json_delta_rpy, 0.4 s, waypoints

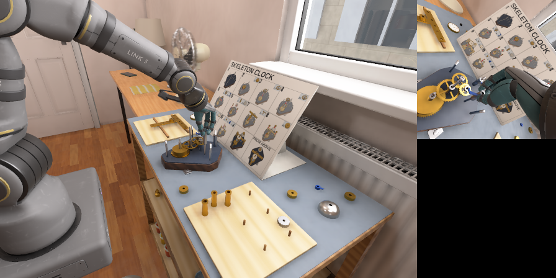R 495 87 116, 0 0 -100, 93 38 0, 5, tips 13 30 105, 20 48 106, 5 46 105. Base. Camera 220 -437 428, 42 76 -50, 88 -48 1

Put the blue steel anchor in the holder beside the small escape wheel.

{"arm": {"position": {"x": -0.6, "y": -2.2, "z": -18.8}, "grip": 0.00, "thumb": {"thumb_x": 0.0, "thumb_y": 4.0, "thumb_z": -1.0}, "index": {"index_x": -0.9, "index_y": -3.5, "index_z": -1.1}, "middle": {"middle_x": -0.1, "middle_y": -1.0, "middle_z": -0.5}}}
